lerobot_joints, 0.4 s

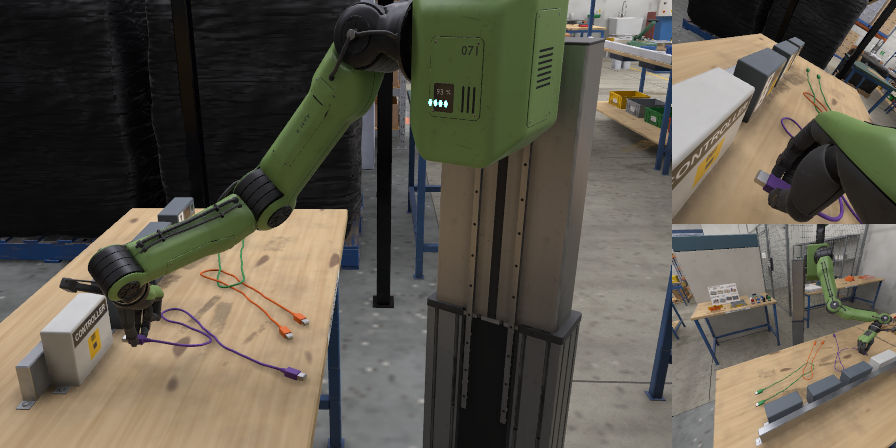R joints 9 33 72 -110 136, 331 -516 60, -1 -14 -99, -85 -52 9, 10, tips 16 32 124, 23 58 126, 8 57 125, -10 43 55. Torso joints 912. Base. Camera 923 391 645, -75 -56 -35, -60 80 -2
{"j1.pos": 8.8, "j2.pos": 33.4, "j3.pos": 71.5, "j4.pos": -110.4, "j5.pos": 136.2, "grip.pos": 11, "thumb_x.pos": 16.0, "thumb_y.pos": 32.3, "thumb_z.pos": 123.8, "index_x.pos": 23.1, "index_y.pos": 57.6, "index_z.pos": 125.6, "middle_x.pos": 7.5, "middle_y.pos": 57.1, "middle_z.pos": 125.3, "ring_x.pos": -10.2, "ring_y.pos": 43.2, "ring_z.pos": 55.3, "t1.pos": 911.9, "forward.pos": 0.0, "left.pos": 0.0, "turn_left.pos": 0.0}

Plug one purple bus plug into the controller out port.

{"j1.pos": 14.0, "j2.pos": 34.1, "j3.pos": 61.8, "j4.pos": -102.8, "j5.pos": 130.3, "grip.pos": 0, "thumb_x.pos": 18.3, "thumb_y.pos": 58.0, "thumb_z.pos": 112.7, "index_x.pos": 21.0, "index_y.pos": 43.5, "index_z.pos": 120.0, "middle_x.pos": 5.4, "middle_y.pos": 42.4, "middle_z.pos": 117.5, "ring_x.pos": -10.1, "ring_y.pos": 42.8, "ring_z.pos": 55.7, "t1.pos": 911.9, "forward.pos": 0.0, "left.pos": 0.0, "turn_left.pos": 0.0}
